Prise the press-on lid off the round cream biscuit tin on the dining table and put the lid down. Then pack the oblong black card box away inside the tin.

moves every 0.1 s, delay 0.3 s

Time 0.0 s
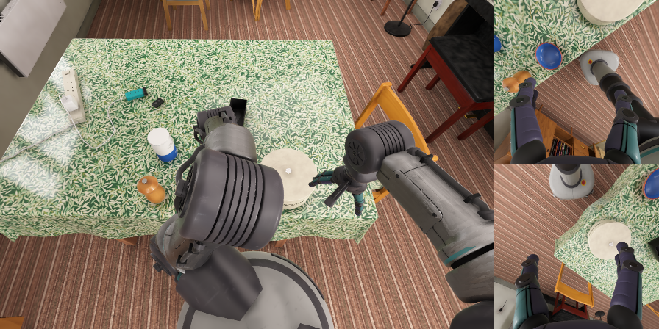C561 R543611293500600500424500565083t500450596i508549597m492549597e556561239 L487630316500600500576500435083t500550596i508451597m492451597e496557270

hold
R500501500 L500501500
R500506500e500506500 L500506500e500506500
R500512500e500513500 L500512500e500513499
R500518500e500519500 L500518500e500519499
R500523500e500521500 L500522500e500521501
R500526500e500522500 L500526500e500522503
R500525500e500522500 L500525500e500522502
R500522499e501522500 L500522499e500522500
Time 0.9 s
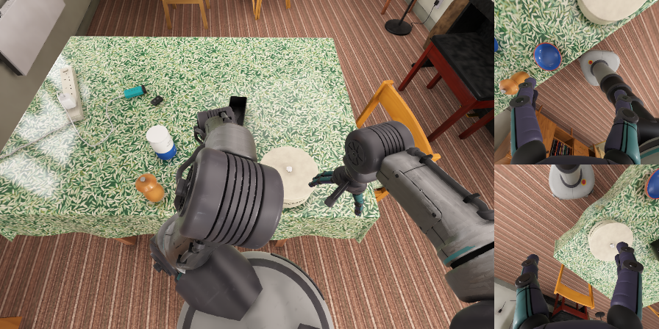C561 R543612293500600500424500565083t500450596i508549597m492549597e556562239 L487630316500600500576500435083t500550596i508451597m492451597e496558271

R500520499e501521500 L500521499e500521499
R500521500e500521500 L500521500e500521500
R499521500e500521500 L500521500e500521500
R499521500e500521500 L499521500e500521500
R500521500e500521500 L500521500e500521500
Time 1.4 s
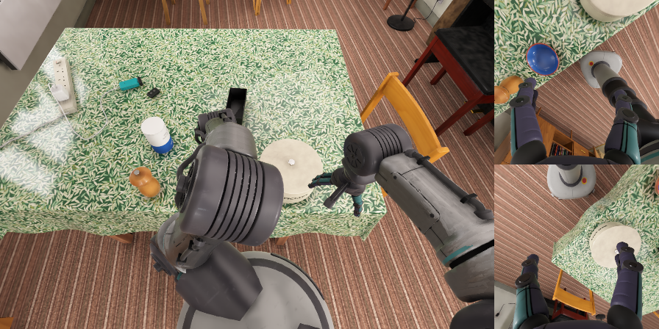C561 R543613293500600500424500565083t500450596i508549597m492549597e557561239 L487631316500600500576500435083t500550596i508451597m492451597e496557272

R500520500e500521500 L500520500e500521500
R500519500e500521499 L500519500e500521499
R500521500e500521500 L500521500e500521500
R500521499e500521500 L500521500e500521500
R500521500e500521500 L500521499e500521500
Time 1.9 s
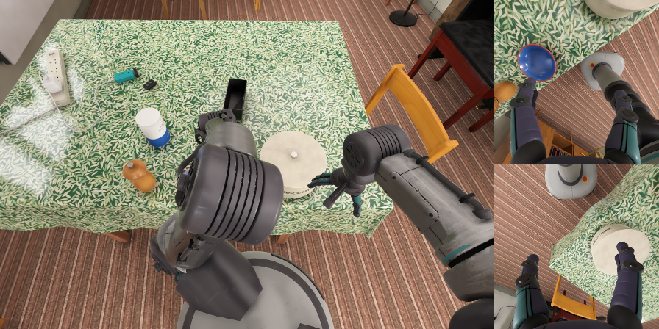C561 R543613293500600500424500565083t500450596i508549597m492549597e557563239 L487631316500600500576500435083t500550596i508451597m492451597e496558271

R500519500e500520500 L500519499e500521498
R500515500e499520499 L500515500e500521496
R500508500e499514499 L500508500e500515496
hold
hold
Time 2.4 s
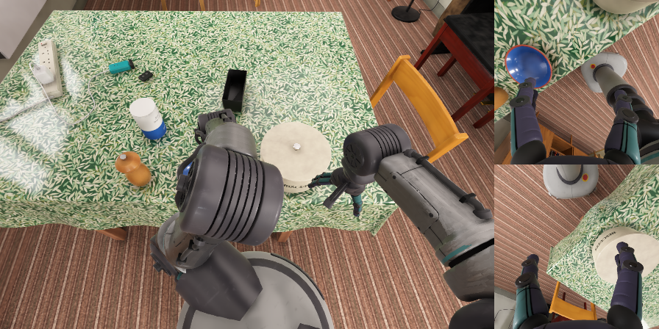C561 R543613293500600500424500565083t500450596i508549597m492549597e556562239 L487631316500600500576500435083t500550596i508451597m492451597e496558271

hold
L500501500
hold
L503500502500499500500t500497500i500503500m500503500
L511501506500497500500t500494500i500506500m500506500
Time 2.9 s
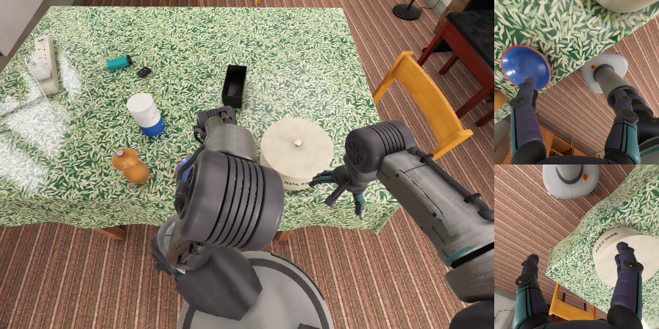C561 R543611293500600500424500565083t500450596i508549597m492549597e556561239 L487630316500600500576500435083t500550596i508451597m492451597e496557270

L521501512500493500500t500491500i500509500m500509500e505503509
L533501518500490500500t500490500i500510500m500510500e504503515
L541501523500487499500t500490500i500511500m500511500e504504520
L545501525500486499500t500492500i500511500m500511500e506506524
L546501525500486499500t500494500i500511500m500511500e508509526
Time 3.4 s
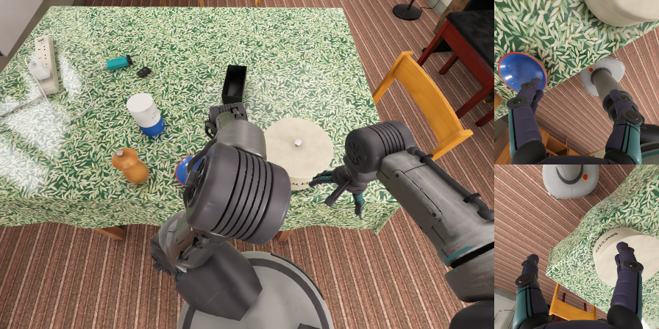C561 R543611293500600500424500565083t500450596i508549597m492549597e556561239 L496630321499600500581500442070t500541596i508460597m492460597e498558274

L546501525500485499500t500495500i500511500m500511500e509511528
L546501525500485499500t500494500i500510500m500510500e510515529
L546501526500485499500t500493500i500505500m500505500e512519529
L542501524500486499500t500492500i500504500m500504500e513522527
L534502519500489500500t500495500i500501500m500501500e513521521
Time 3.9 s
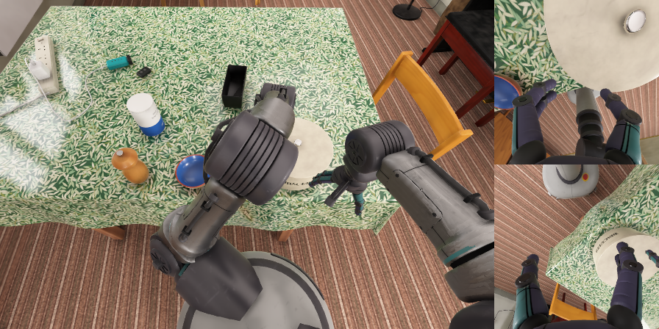C561 R543611293500600500424500565083t500450596i508549597m492549597e556561239 L520631334501600499594499465045t500531596i508475597m492475597e502563288

R500500499 L523502513500493500500t500493498i500509498m500509498
L512501506t500499500i500501500m500501500
L503500502501499499500t500498500i500501500m500501500
Li500497500m500497500
L500500500500500500500i500498500m500498500
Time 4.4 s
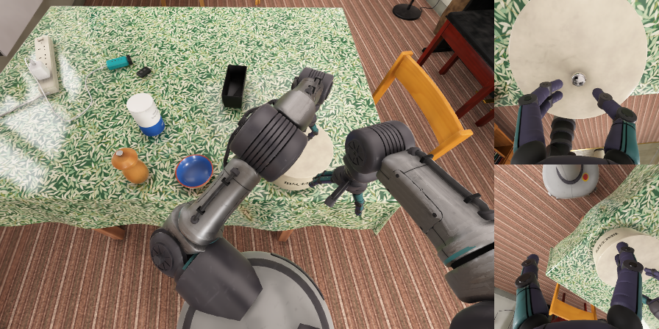C561 R543611292500600500424500565083t500450596i508549597m492549597e556561239 L536632343501600499598499481029t500522596i508482596m492482596e508573297

Lt500499500
hold
L499502500
L499509500
L500516500
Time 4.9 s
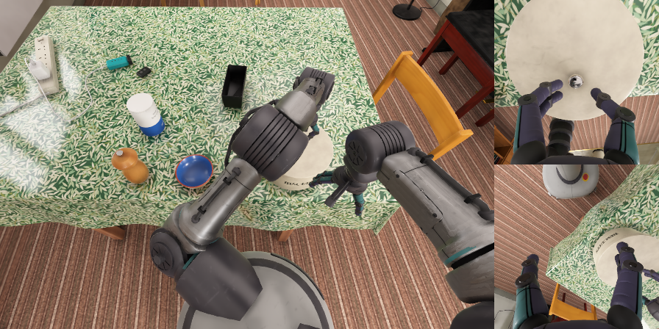C561 R543611292500600500424500565083t500450596i508549597m492549597e556561239 L536632343501600500598499481031t500522596i508479597m492479597e508573297

L500518499
L500515499
L500510500
L500506500
hold
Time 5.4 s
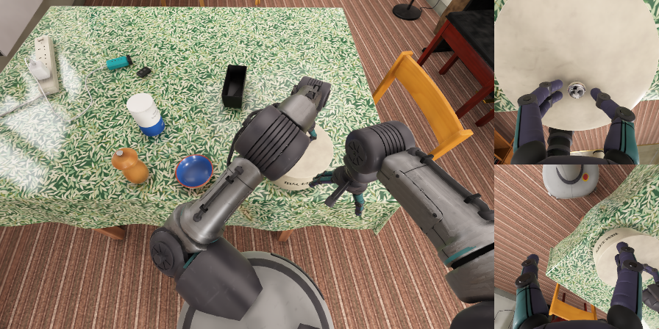C561 R543611292500600500424500565083t500450596i508549597m492549597e556561239 L536639343501600500598499481031t500522596i508479597m492479597e509575299

hold
L500501500t500497500i500502501m500502501
L500500500t500493500i500505501m500505501
Lt500490500i500509501m500509501
Lt500495500i500510500m500510500
Lt500500499i500506500m500506500
Lt500500499i500507499m500506499
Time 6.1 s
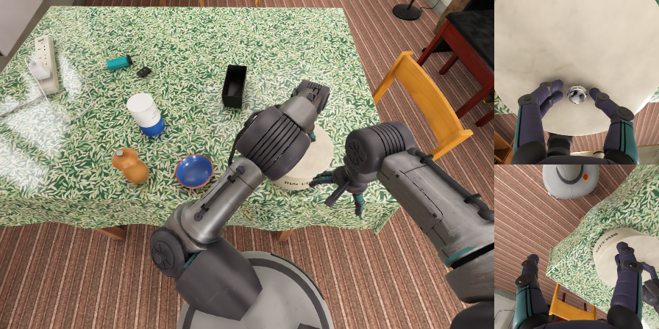C561 R543611293500600500424500565083t500450596i508549597m492549597e556561239 L536639343501600500598499481025t500518596i508481597m492481597e510575299

Lt500482492i500514495m500511495
Lt500468481i500524488m500521488
Lt500464469i500528481m500526482
Lt500474481i500519489m500521487
Lt500474481i500521488m500523486
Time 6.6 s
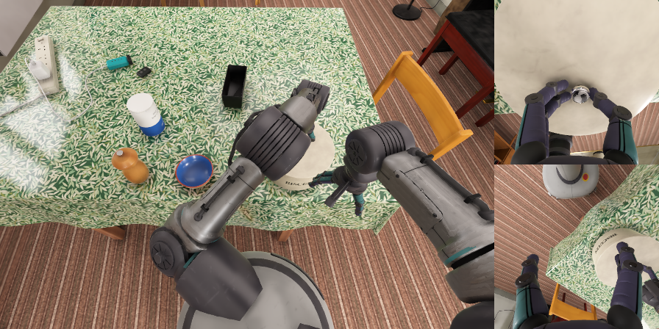C561 R543611292500600500424500565083t500450596i508549597m492549597e556561239 L536640343501600500598499481009t500512595i508492595m492492596e510575299

Lt500473478i500523486m500525484
Lt500472477i500523485m500525483
hold
Lt500474480i500521487m500522486
L500498500t500479486i500517491m500517490
L500496500t500482490i500514494m500514493
L500494500t500485492i500511495m500512494
L500491500t500487494i500510496m500511495
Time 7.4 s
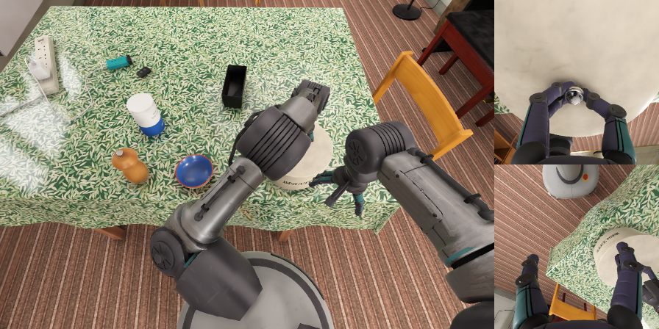C561 R543611293500600500424500565083t500450596i508549597m492549597e556561239 L536639343501600500598499481004t500508593i508493595m492493595e510575299

L500486500t500489495m500510495
L500481500t500491497i500509496m500510496
L499479500m500509496
L499481500t500492497i500508496
L500489499
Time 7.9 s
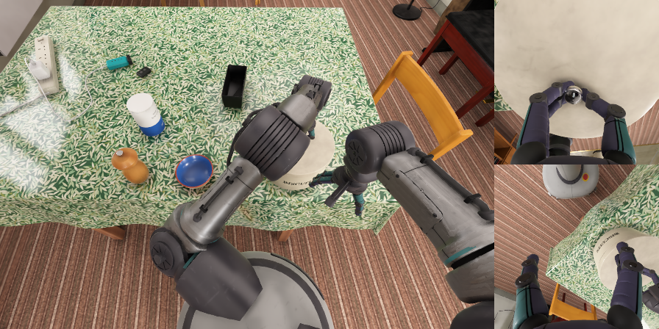C561 R543611292500600500424500565083t500450596i508549597m492549597e556561239 L536634343501600500598499481004t500508594i508492595m492492595e509573298

L500496499t500493497m500508496
L500499500m500508497
Li500508497
L499500500t500494498
L493500503
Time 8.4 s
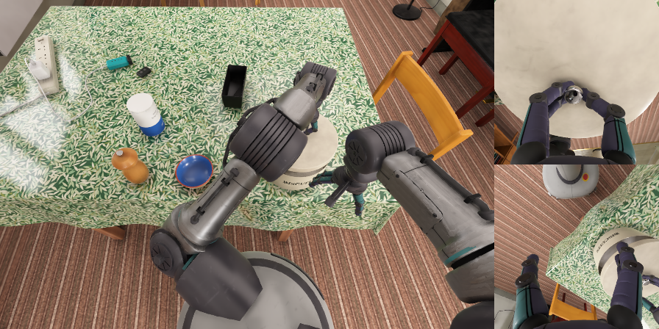C561 R543611292500600500424500565083t500450596i508549597m492549597e556561239 L536628343501600500598499481005t500508594i508492595m492492595e508572297

L485499507
L475499512501500501500
L466498516
L459498519501500501500
L455498521501500501500
L454498522501500501500
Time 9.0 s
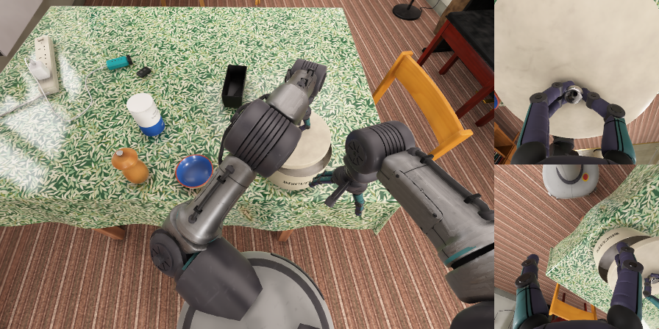C561 R543611292500600500424500565083t500450596i508549597m492549597e556561239 L528628347501600500598500481005t500508594i508492596m492492595e503570299

L453499522501500502500
L453499522502500502500
L454502522
L458512520501500501500
L464525517
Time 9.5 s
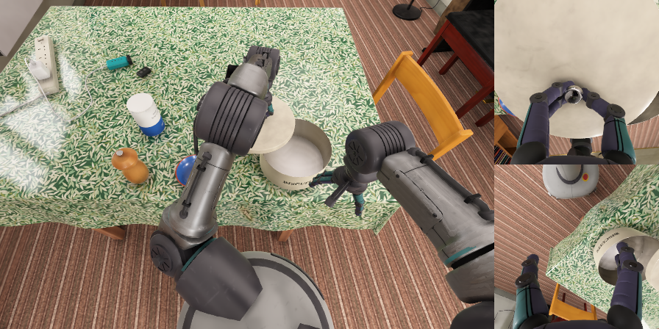C561 R543611292500600500424500565083t500450596i508549597m492549597e556561239 L504628358498600502598502481005t500508594i508492596m492492595e491568307

L477537511
L489545505
L497544501
L500538499
L501528499
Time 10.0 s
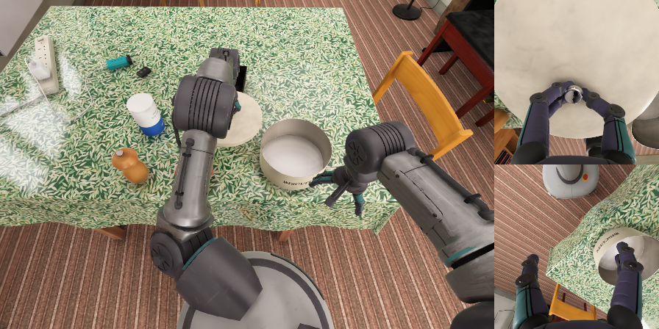C561 R543611292500600500424500565083t500450596i508549597m492549597e556561239 L487640367498600503598503481005t500508594i508492596m492492595e485575316

L500519500
L500513500
L500510499
L500505499
hold
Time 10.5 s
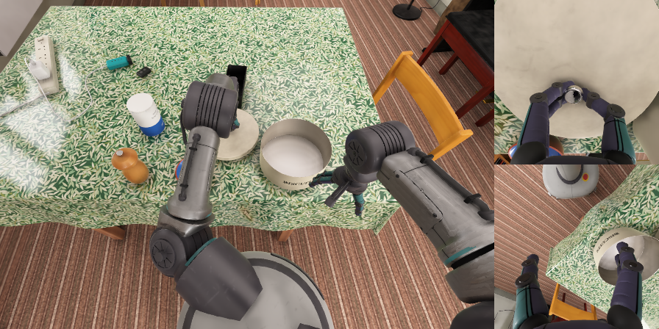C561 R543611292500600500424500565083t500450596i508549597m492549597e556561239 L486656367497600503598503481005t500508594i508492596m492492595e485582321

hold
L500500500501499503500t500496499i500506497m500506497
L500499500501499506500t500499499i500502499m500502499
L501499500501500505500t500501500i500499500m500500501
Lm500501500
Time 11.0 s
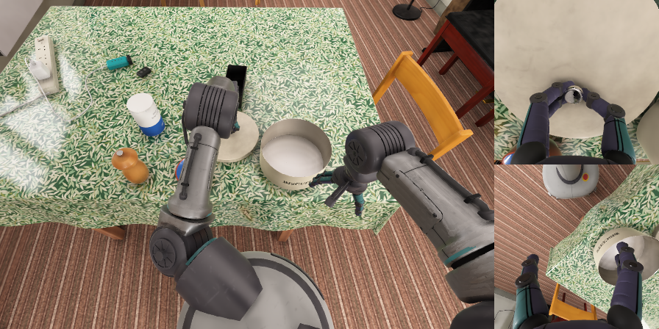C561 R543611293500600500424500565083t500450596i508549597m492549597e556561239 L486658367495600504598506482005t500508594i508492596m492491595e486582321

Lt500502501i500499500m500499500
Li500499500
Lt500505501i500497500m500496500
Lt500511502i500491501m500491501
Lt500518503i500485501m500485501
Lt500522502i500482500m500484501
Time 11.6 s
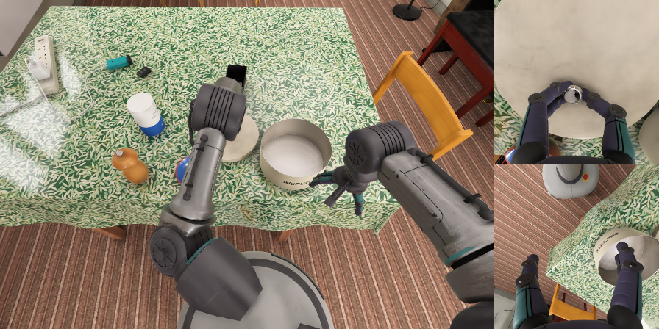C561 R543611292500600500424500565083t500450596i508549597m492549597e556561239 L486658367492600504598509481007t500508593i508490596m492490595e488583320

Lt500521501i500490500m500491500
L500501500t500519500i500496500m500496500
Lt500516499
Li500501500
Lt500507500
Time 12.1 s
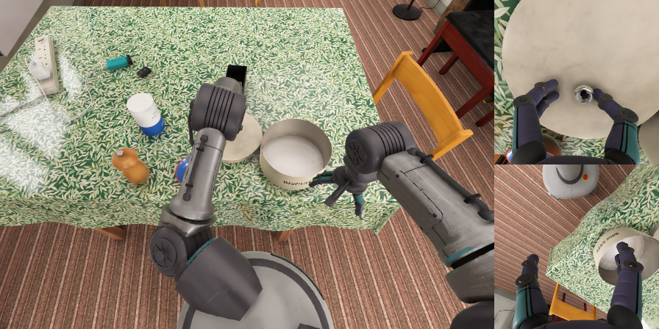C561 R543611293500600500424500565083t500450596i508549597m492549597e556561239 L486657367492600505598509481042t500527595i508474597m492475596e488582320

L500500499t500507500i500497500m500496500
L500491499t500510500i500493500m500493500
L500480500502500500500t500512499i500490500m500490500
L500467505508499498500t500505500i500488500m500488500
L500459511514499496500t500502501i500488500m500488500
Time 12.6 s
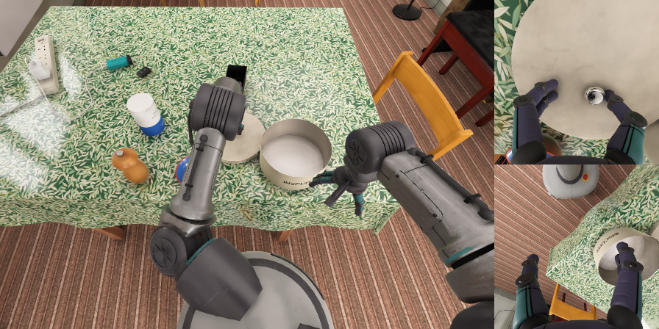C561 R543611292500600500424500565083t500450596i508549597m492549597e556561239 L486656367492600505598509481056t500540595i508472597m492472597e488581320

L502463524517499495500t500502502i500488500m500488500
L502475537518499495500t500505502i500489500m500489500
L503488546519499495500t500504501
L503498549519499495500
L504502550519499495500
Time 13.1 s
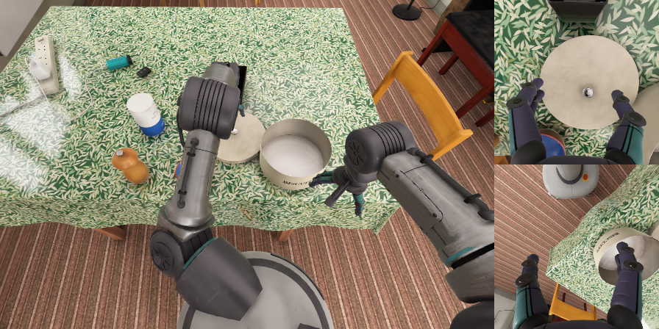C561 R543611293500600500424500565083t500450596i508549597m492549597e556561239 L487638380499595531599506485083t500549596i508453597m492452597e485574315

L503503549518499495500
L503502542515499495500
L502501533512499496500
L501500519508500498500
hold
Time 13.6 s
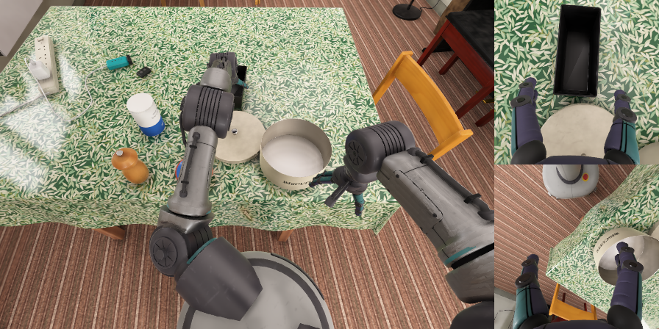C561 R543611292500600500424500565083t500450596i508549597m492549597e556561239 L489639403506582557599501488083t500550596i508451597m492451597e483589325

hold
L500500500
hold
hold
L500508499
